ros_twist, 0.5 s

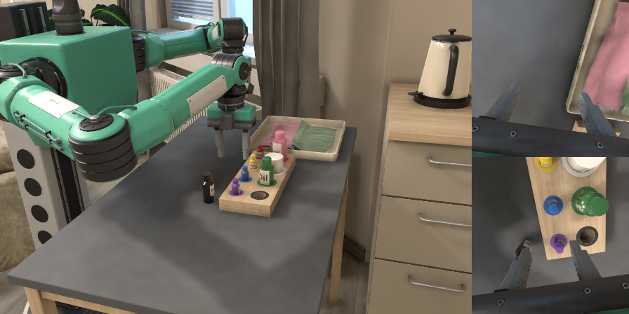R 544 -88 930, 1 0 -100, 100 0 1, 53. L 417 313 964, 0 0 -100, 100 0 0, 79. Base. Camera 863 -1016 1355, -29 87 -41, 95 31 -4

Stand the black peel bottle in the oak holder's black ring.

right_twist: {linear: {x: -0.093, y: -0.050, z: -0.033}, angular: {x: 0.00, y: 0.00, z: 0.00}}
right_gripper: {position: 0.053}
left_twist: {linear: {x: 0.000, y: -0.001, z: 0.000}, angular: {x: 0.00, y: 0.00, z: 0.00}}
left_gripper: {position: 0.079}
cmd_vel: {linear: {x: 0.000, y: 0.000}, angular: {z: 0.000}}
